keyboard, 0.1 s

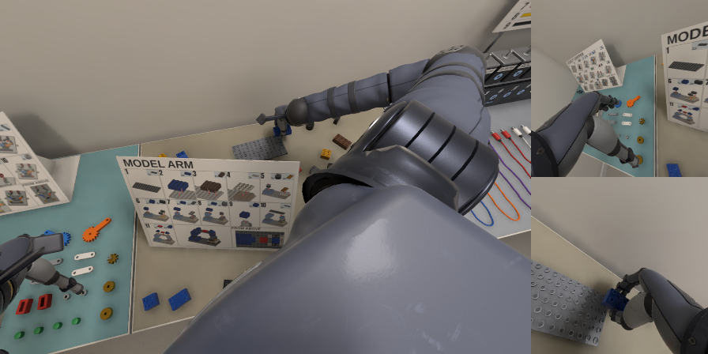R 56 632 533, 0 100 1, -20 -1 98, 26, tips 15 27 124, 23 68 125, 7 68 125, -10 41 57, -22 41 52. L -379 438 51, 0 100 0, 72 0 -69, 96, tips 15 12 123, 21 -106 124, 4 -106 125, -13 -107 122, -28 -104 102. Base. Head -46 62. Camera 687, 0 88 47, 100 0 0

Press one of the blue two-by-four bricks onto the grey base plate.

R> a10 f2 s6 q2 x14 ring 0 1 -1 little -1 2 -1
